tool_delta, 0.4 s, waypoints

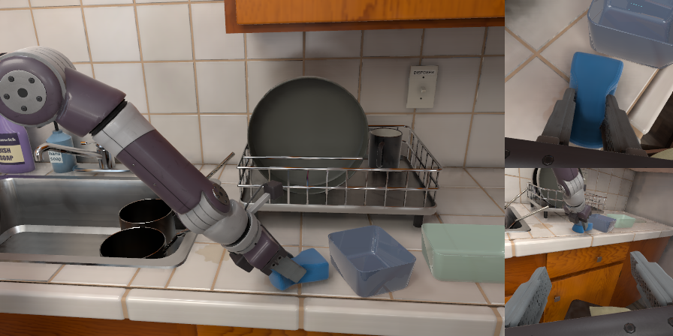R -251 364 263, 68 7 73, 70 -35 -62, 94. L 53 443 631, 60 72 34, 42 7 -90, 33. Camera 472, -1 37 93, 100 3 0

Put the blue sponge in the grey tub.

R500500501500500500500 L490470496496501504497
